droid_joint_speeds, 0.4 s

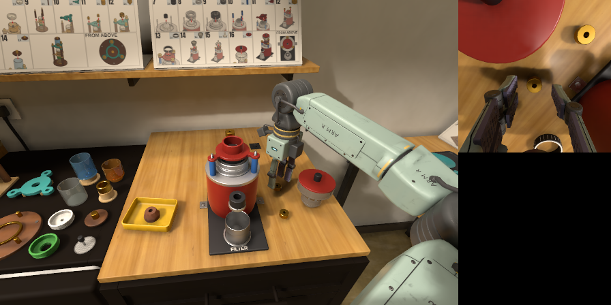R joints 65 102 -80 94 -77 99 -11, 725 -153 46, -1 0 -100, -67 75 0, 48. Torso joints 619. Base. Head -1 35. Camera 244 -2 475, 82 -1 -57, -2 -100 0

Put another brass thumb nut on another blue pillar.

[0.02, -0.07, -0.07, 0.06, -0.07, -0.08, 0.02, 0.73, 0.000, 0.000, 0.000, 0.000, 0.00, 0.00]
